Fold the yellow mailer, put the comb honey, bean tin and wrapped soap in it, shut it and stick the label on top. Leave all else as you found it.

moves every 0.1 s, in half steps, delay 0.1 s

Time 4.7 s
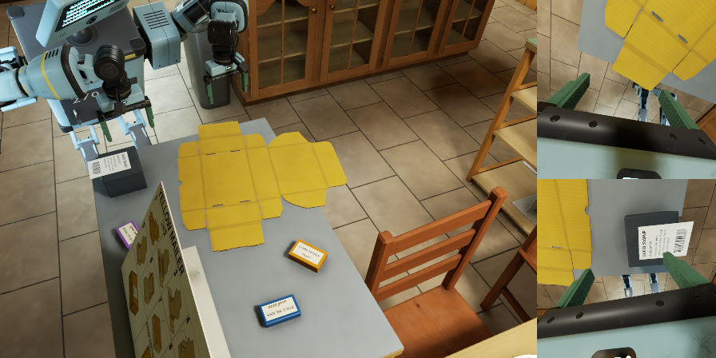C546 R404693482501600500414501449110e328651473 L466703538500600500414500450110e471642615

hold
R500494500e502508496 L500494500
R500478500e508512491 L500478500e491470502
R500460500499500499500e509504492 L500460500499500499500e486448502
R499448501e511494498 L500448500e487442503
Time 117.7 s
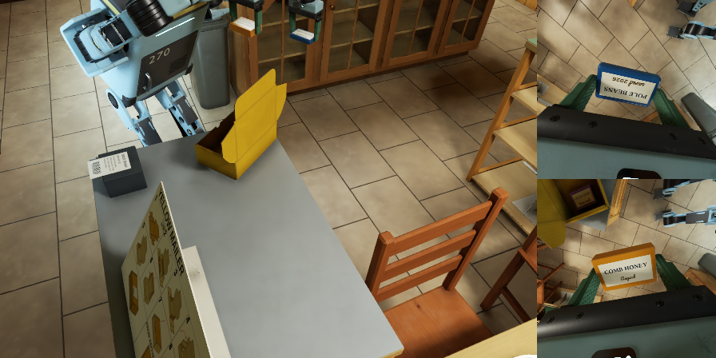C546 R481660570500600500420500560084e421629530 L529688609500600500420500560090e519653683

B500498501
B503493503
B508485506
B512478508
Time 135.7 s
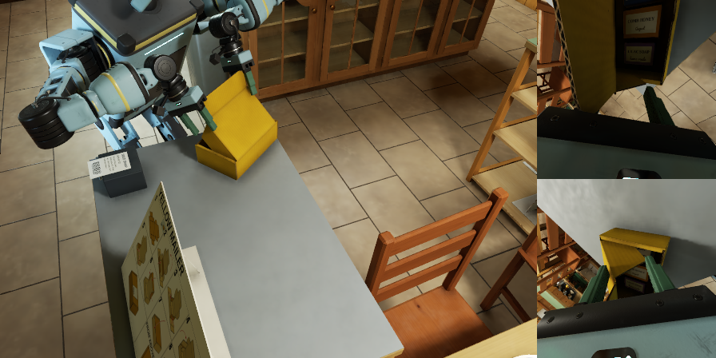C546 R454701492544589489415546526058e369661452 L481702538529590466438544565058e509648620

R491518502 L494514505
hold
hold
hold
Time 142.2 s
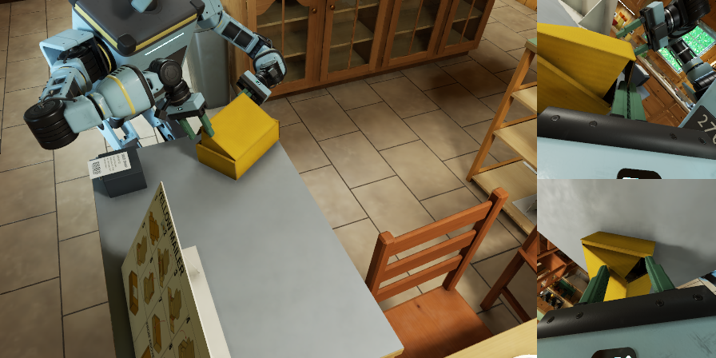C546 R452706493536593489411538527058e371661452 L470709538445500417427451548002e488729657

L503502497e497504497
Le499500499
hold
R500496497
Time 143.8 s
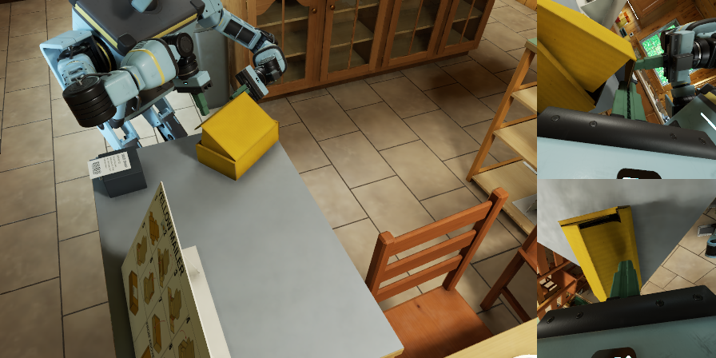C546 R453703517529594481421535551000e396652462 L468706540445499417445425537004e492724660

R500500500501500499500
R501500499 L503500503
L518500527
L537500550502502496500
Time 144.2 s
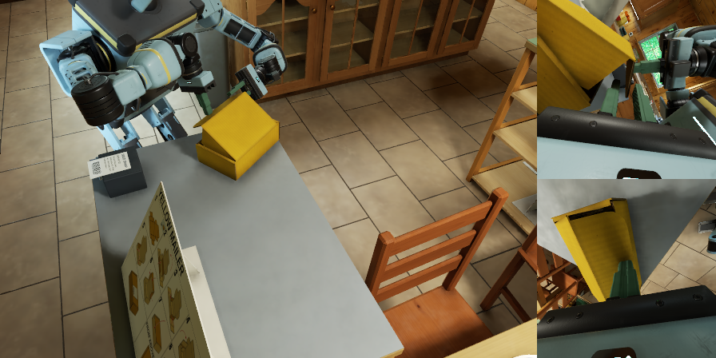C546 R454704519529594481422534552000e398652463 L468705540444499417448422535022e492723660

L551496548509508484500
L563490532519516470500e544438504
L571486514525522456500e563424468
L575486500531526448478
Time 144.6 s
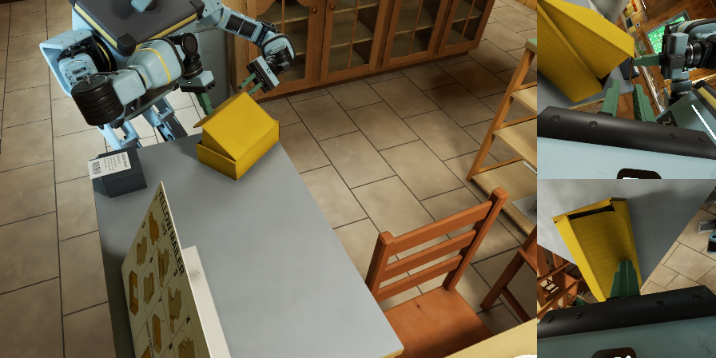C546 R454704519529594481422534552000e398652463 L479704549440512421441426533022e496716666

L572488482534528445500
L567490464533528444500
L560492450535528443500
L555494441535528443500
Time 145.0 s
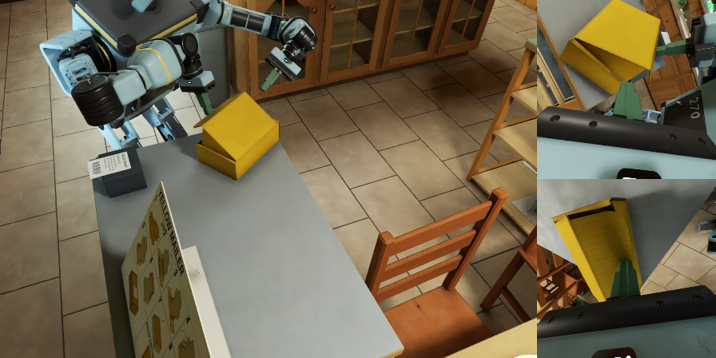C546 R454704519529594481422534552000e398652463 L493702547438548438424444532000e509700647

L545498436535528443500
L535504431535528443500
L522508425533528441500e478414370
L511510418532526442500
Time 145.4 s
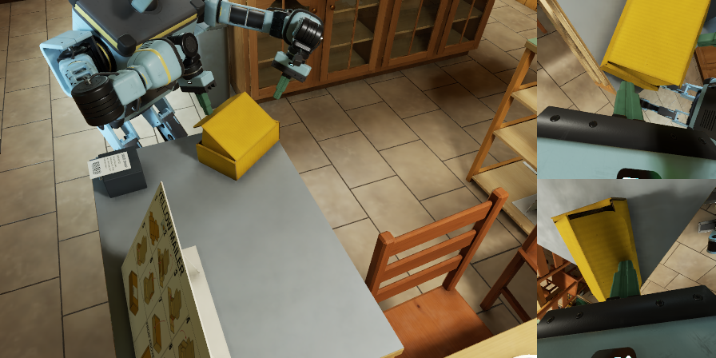C546 R454704519529594481422534552000e398652463 L505702532460587471412473540000e512682618

L499516415529524448500
L488524411524520458500
L470536406516514473500
L456546405508508485500
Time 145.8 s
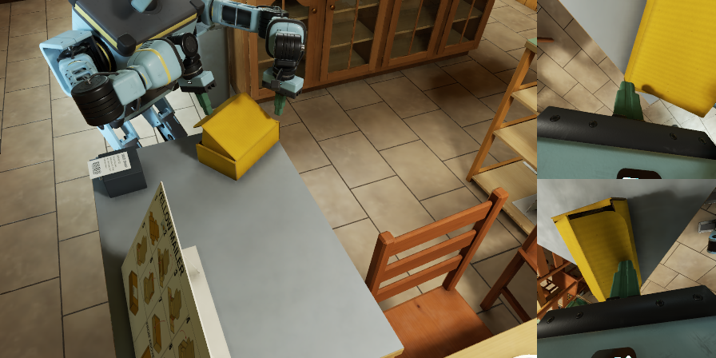C546 R454704519529594481422534552000e398652463 L506704515493600496415496553000e501668591

L447560410502504493500
L441568421500502497500
L445564453
L454548482
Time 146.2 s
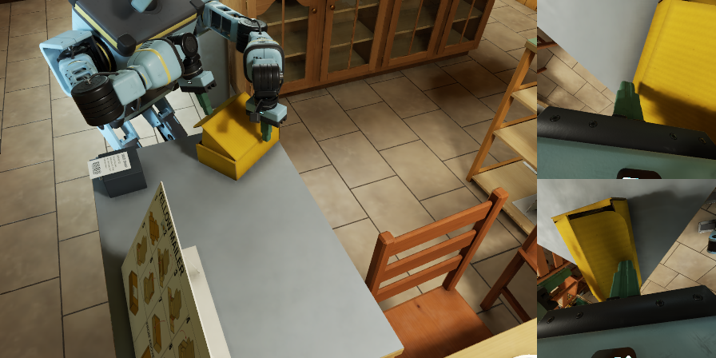C546 R454704519529594481422534552000e398652463 L497714498500600501417500555000e483670571

L475528498
hold
hold
hold
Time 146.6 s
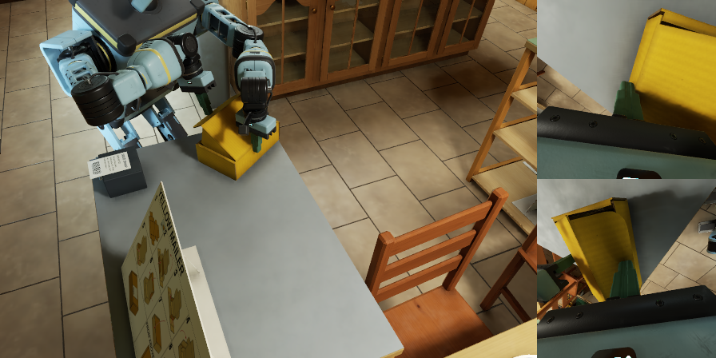C546 R454704519529594481422534552000e398652463 L490721494500600500417500556000e482673571

R511508498500502500500
R520516496
R523516493500502500500
R522512491
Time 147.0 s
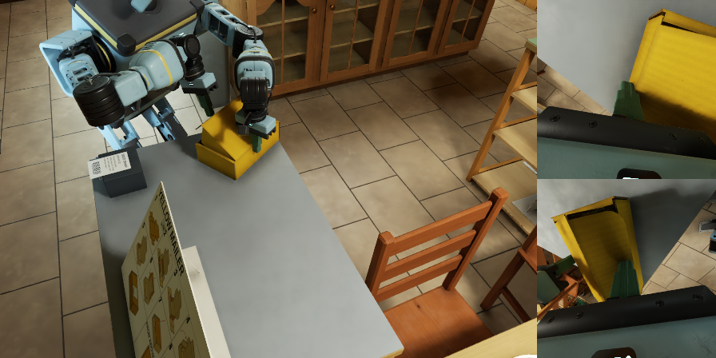C546 R456705518528594480423534553000e399653464 L490721494500600500417500556000e482674571

R522510489
R521510487
R515516492
R504524499
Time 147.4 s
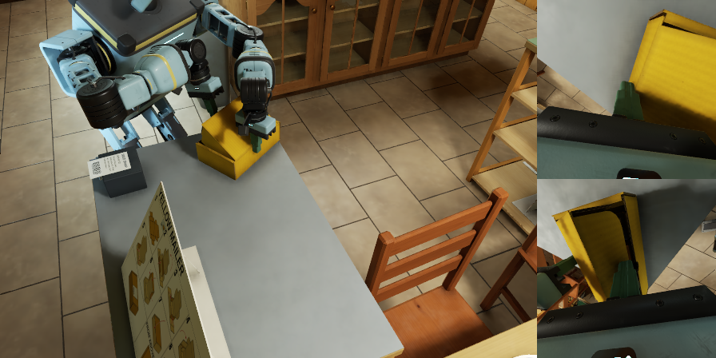C546 R460707516528594480423534554000e400655464 L490722494500600500417500556000e482674571

R497530505
R494532505
R494528505
R496522504
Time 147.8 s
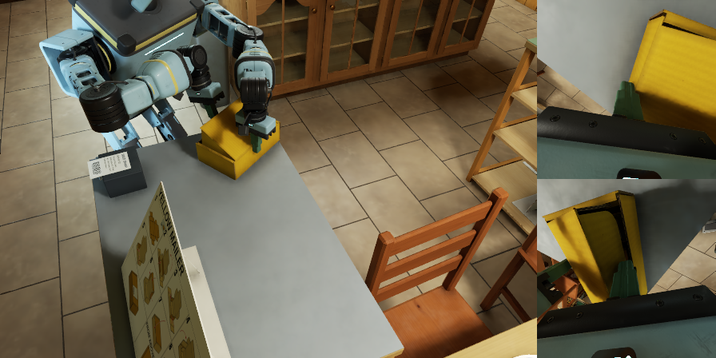C546 R459713516528594480423534554000e401658463 L490722494500600500417500556000e482674571

R497512503
hold
hold
L510496491
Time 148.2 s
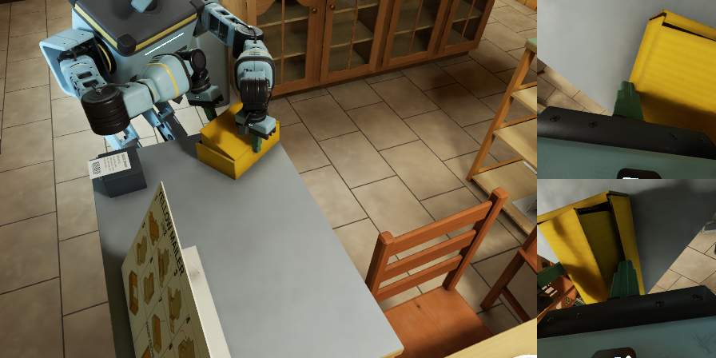C546 R458715517528594480423534554000e401660463 L490722494500600500417500556000e482674571

L521484484
L517450493
L511426509
L505434533e543468534
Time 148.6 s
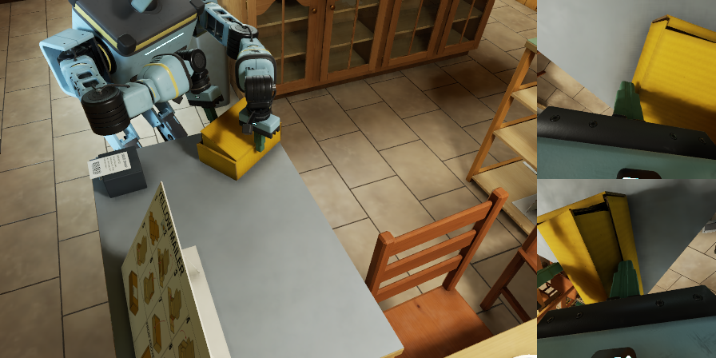C546 R458715517528594480423534554000e401660463 L492719492500600500417500556000e478670568

L498460549e566484554
L495474558e567498564
L492482569e565508565
L489490584e570500585
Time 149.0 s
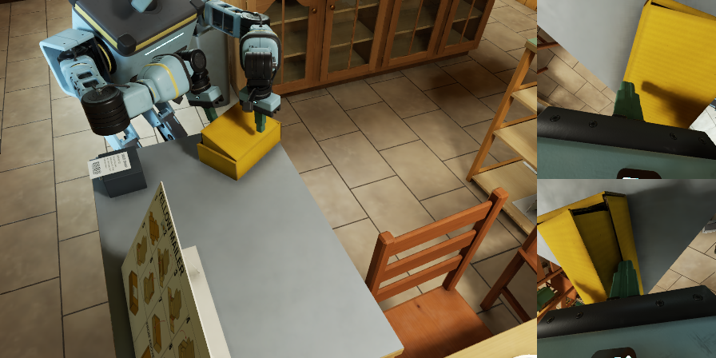C546 R459716517528594480423534554000e401660463 L493706502500600500417500556000e489665577

L486502590e564500587
L481520578
L480536555
R500502500 L487542530
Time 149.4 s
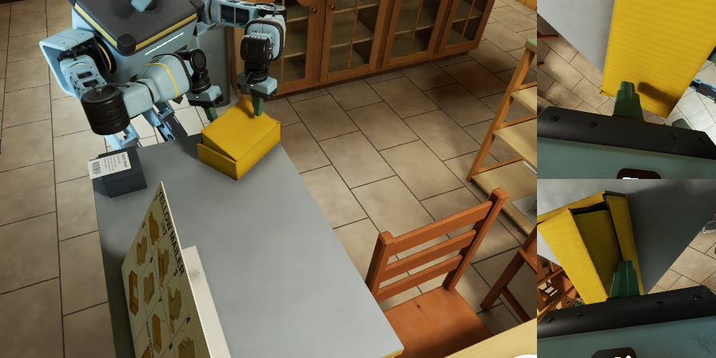C546 R459715517528594480423534554000e401660463 L490705518500600499417501556000e502667594

R494498502 L492540512
R482490510 L497536503
R468474509e490476498 L500534500
R453452499 L501528499
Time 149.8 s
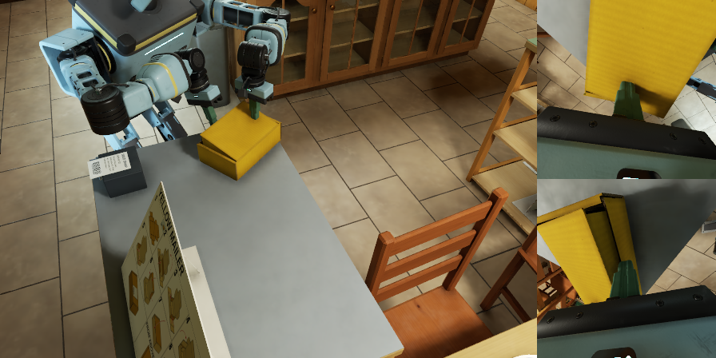C546 R457715518528594480423534554000e401659463 L487714524500600500417500556000e505672598

R452446491 L503520500
R472468493 L501512499
hold
hold
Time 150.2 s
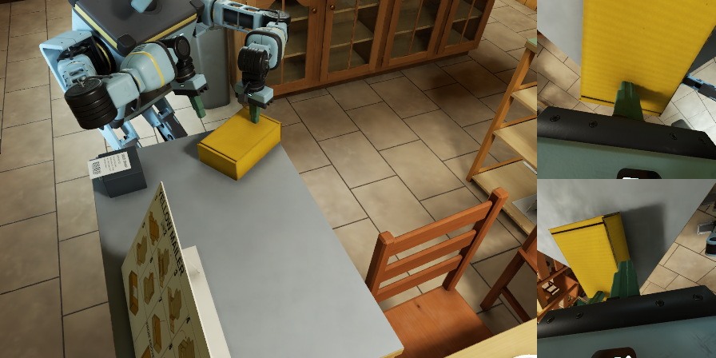C546 R448706517529594480423535554000e395653461 L487717524500600500417500556000e505674598

hold
hold
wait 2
R501498499
hold
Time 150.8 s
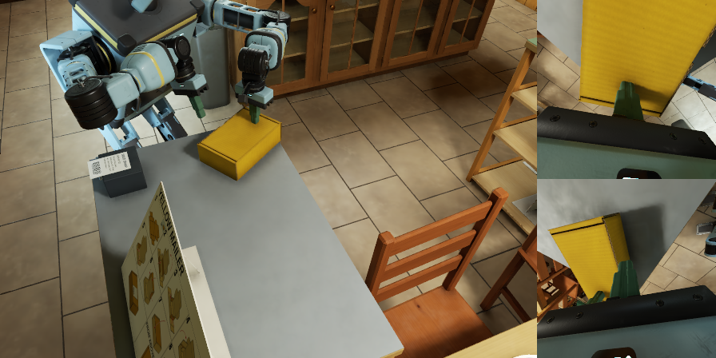C546 R448706517528594480423534554000e395653461 L487717524499600500417500556000e505674598

hold
hold
R500500500 L501460499e499472499
L501424499e496442496
L499438499e496452498
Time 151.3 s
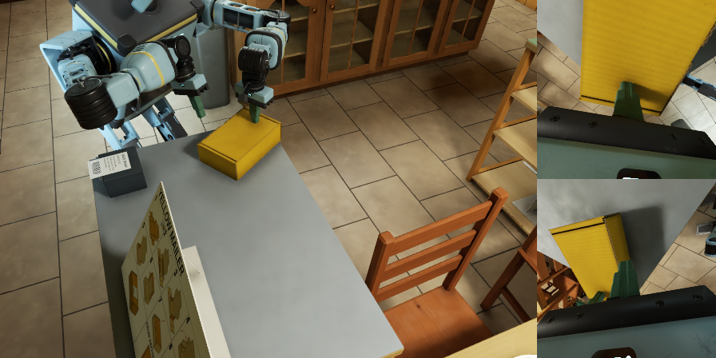C546 R448706517528594480423534554000e395653461 L487717524499600500417499556000e505672598

L499480501
hold
hold
B500500499
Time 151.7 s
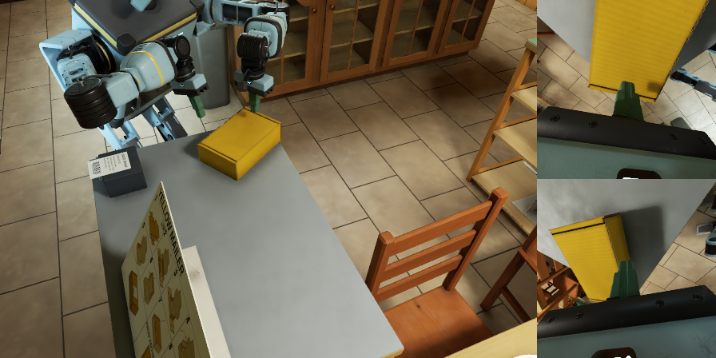C546 R448706517528594480423534554000e395653461 L488706524500600500417500556000e504666598

B498500493
B495499481
B492499467
B488498454
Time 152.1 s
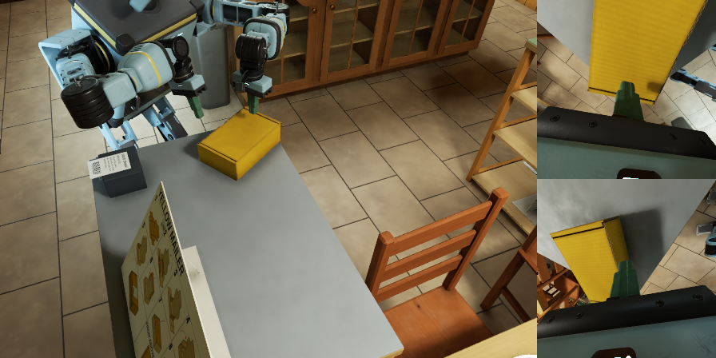C546 R447706517528594480424534555000e391653461 L487706522499600500418499557000e504666595

B485498443
B483498435
B482498430
B482498426
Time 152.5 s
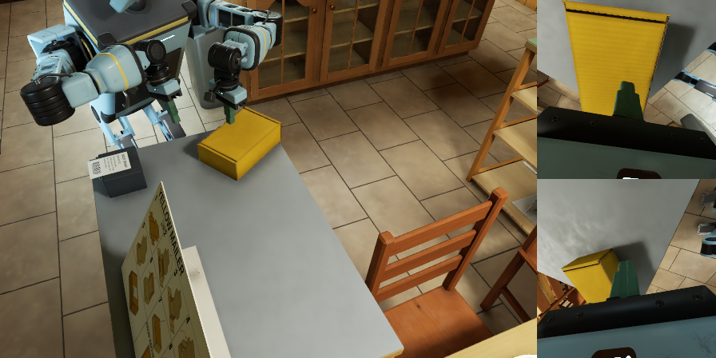C546 R430706510525594476433534565000e363653465 L470706510500600500427499568000e497666578

B482498426
B482498428
B483498433
B485498441
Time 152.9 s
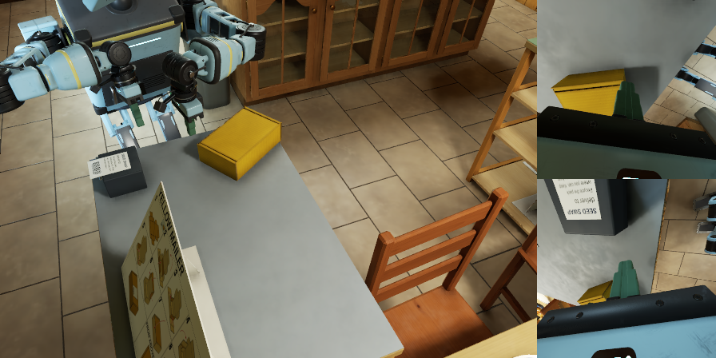C546 R403706506519594471449534579000e328653476 L442706497500600500444499583000e483666557

B488499452
B491499463
B494499476
B497499490
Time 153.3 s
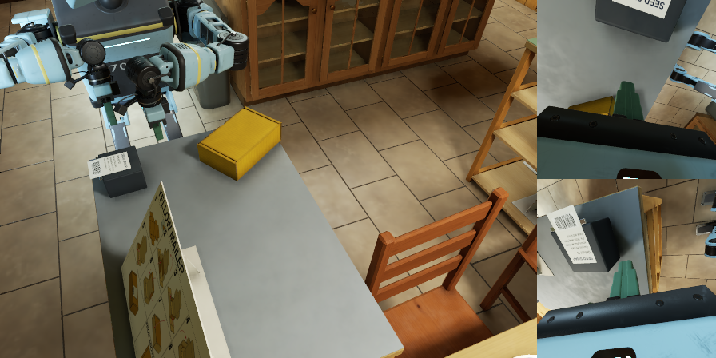C546 R382705507514594469463534586000e306653488 L419706491500600500459500591000e471666544

hold
R501500499
hold
hold
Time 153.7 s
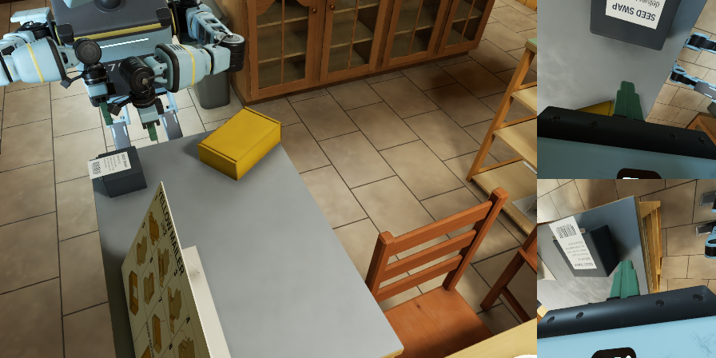C546 R379706507513594468465534587000e303653490 L415706491500600500461500592000e470666543

hold
R492502475523516496500
R484504452545532490530
R480504441555538486500
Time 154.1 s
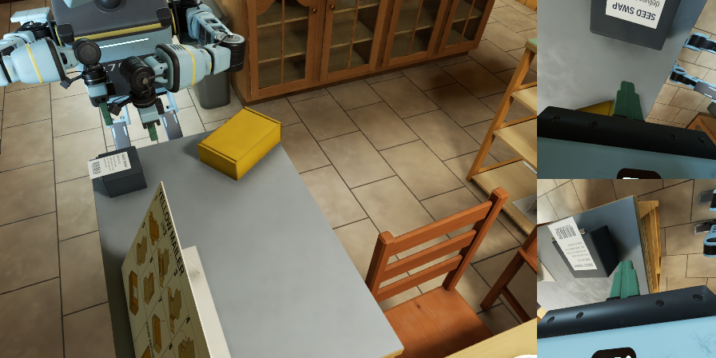C546 R378706505512596474469529591000e300654490 L415706491500600500461500592000e470666543

R481502442556538488500
R482498444554538489500
R484498442553536488500
R484498442553536488500
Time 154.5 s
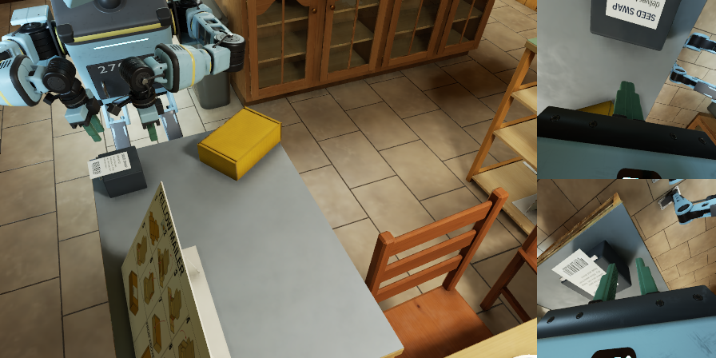C546 R374706493519598510498490599030e287663491 L415706491500600500461500592000e470666543

R484496442553538488500
R485494441553538488500
R485494438553538488500
R487494437553538490500
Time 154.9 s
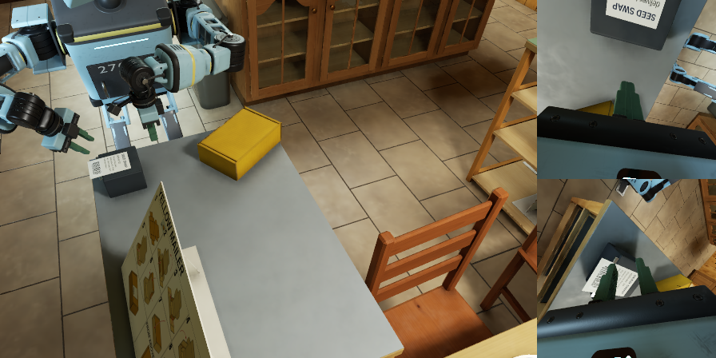C546 R370705480536584540522451584030e283671492 L415706491500600500461500592000e470666543

R488492436553538490500
R488492436553536488500e517522495
R488494438549534489500
R492496461529522493500
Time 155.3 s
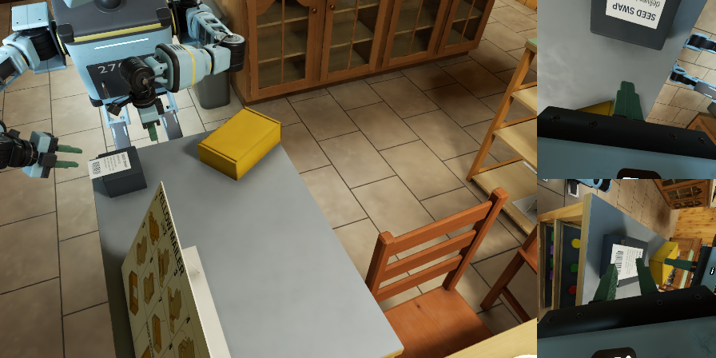C546 R367703466556560558535420549030e286677492 L415706491500600500461500592000e470666543

R497498487
hold
R500500500500500500500
hold
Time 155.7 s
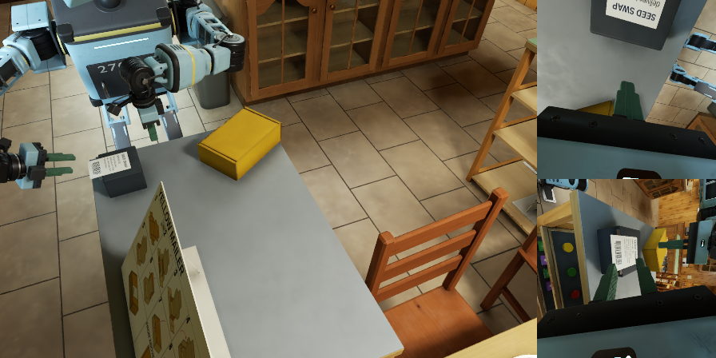C546 R366702461563550559536413534030e287678491 L415706491500600500461500592000e470666543

hold
R505522503517500483500
R509542508535502464500
R509552508541502456500
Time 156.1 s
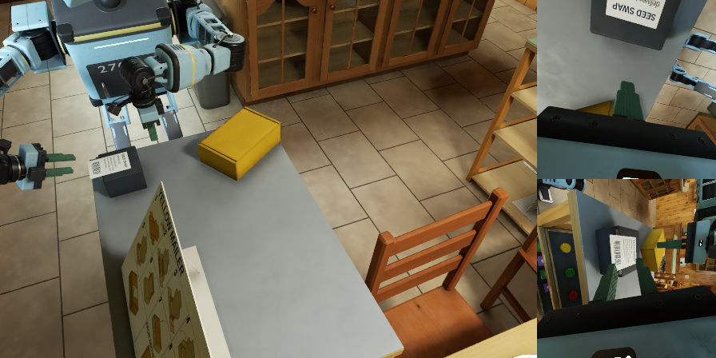C546 R366703461564548560535412533030e288681491 L415706491500600500461500592000e470666543

R511546506538502458500
R520536517529502469500
R528524526520500480500
R531510529
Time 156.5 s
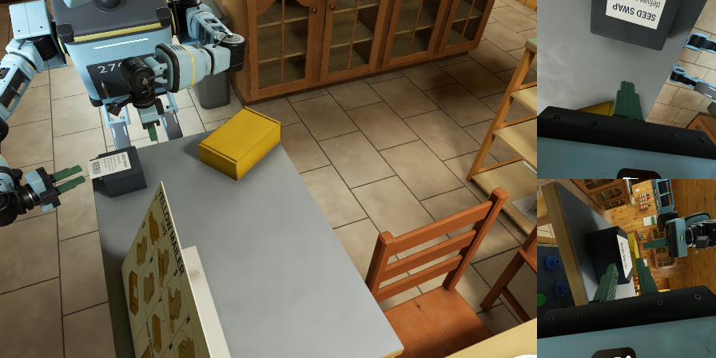C546 R370714463574506567504400504030e294697493 L415706490500600500461500592000e470666543

R528504526503500497470
R516500515
hold
hold
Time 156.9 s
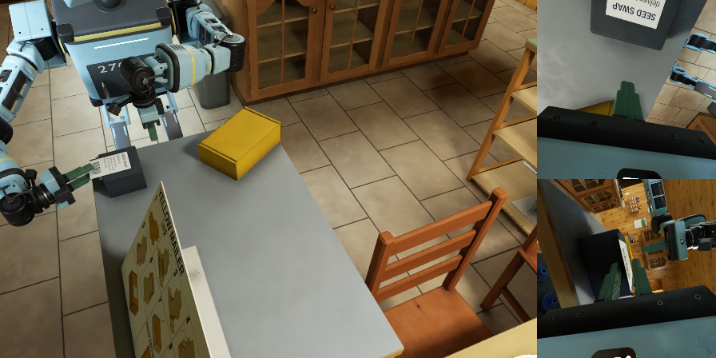C546 R375715468574500567500400499013e294701495 L415706491500600500461500592000e470666543

hold
hold
hold
hold
R488490492 L544498517500492500500
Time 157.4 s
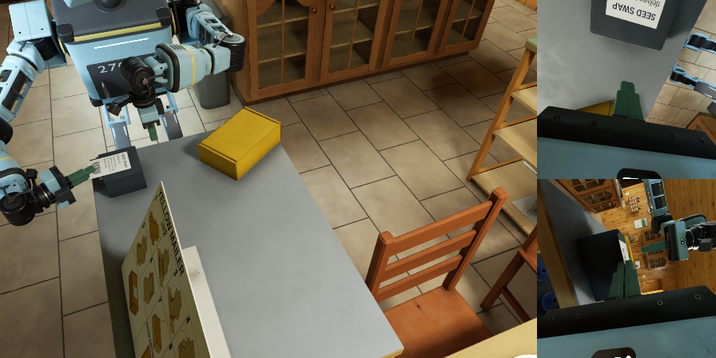C546 R375715468574500567500400500000e294701495 L415706491500600500461500592000e470666543

R475474487 L590496532500482500510
R471456485500502500500 L610496539500478500500e586492560
R482446495500504500500e467472499 L605496540500478500500e578478567
R521446511500514500500 L605494540500478500500e572486570
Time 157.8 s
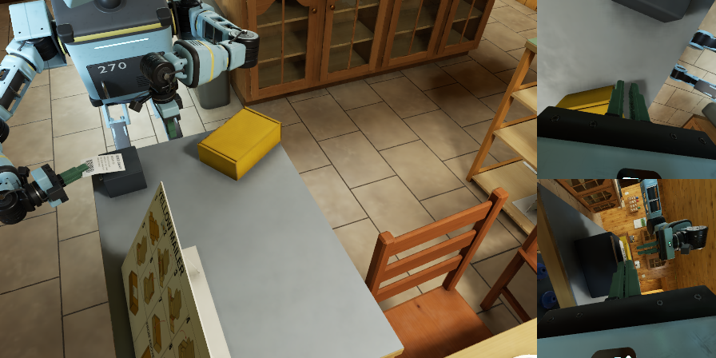C546 R371710466574500567500400500000e291698494 L430706496500600500452500588010e482666551

R566450530500524500500 L604492539500480500500e565496571
R594462545501528501500 L605498540501480499500e557506567
R602458546500530500500 L605494538500480500500e551502570
R603458547500530500500 L605496538500480500500e545504569
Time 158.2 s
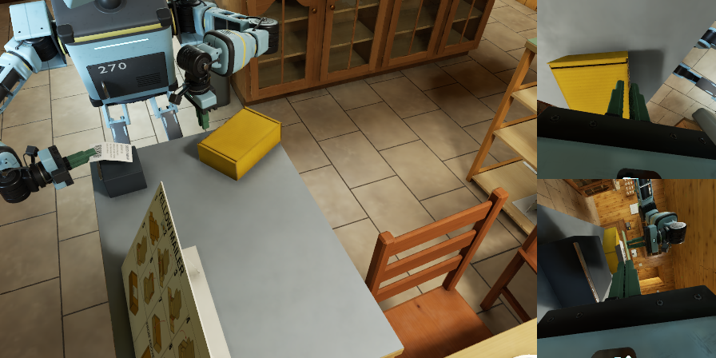C546 R380701470582500557500400500000e283695496 L450705504500600500440500580010e497664567

R603462547500530500500 L604496539500480500500e540504569
R603470547500530500500 L605498540501478499500e535504570
R606476548500532500500 L605496540500478500500e530502567
R608490549500532500500 L604496539500480500500e524500564
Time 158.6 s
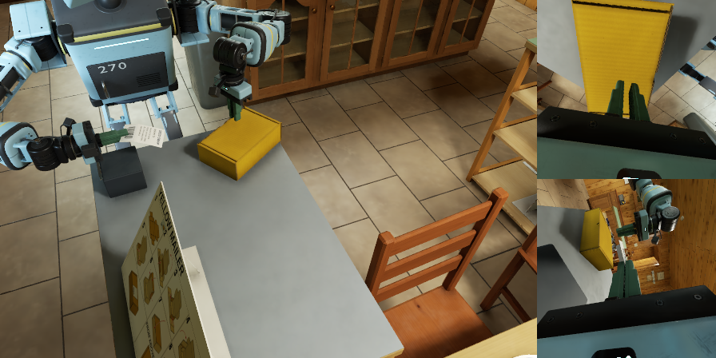C546 R405691482593500536500400500000e284694495 L476704513500600500427500568010e506665582

R608500549500530500500 L596494536500482500500
R606512548500530500500 L560498522500488500500
R605526546500530500500 L521502508
R604534545500530500500
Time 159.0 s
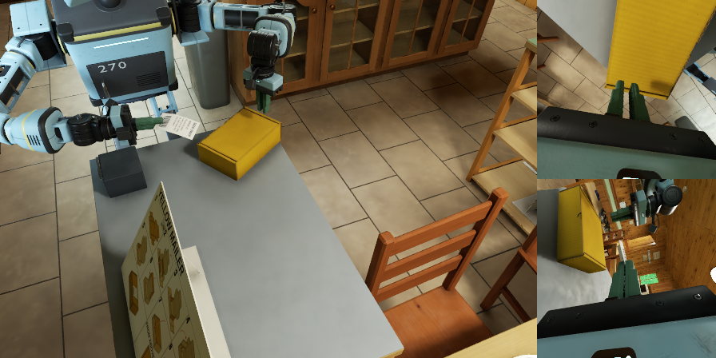C546 R428691492599500514500400500000e297692491 L495703520499600500419499558010e510666594

R602540546499530501500
R601544547499530501500
R602544546499530501500
R601544547500530500500
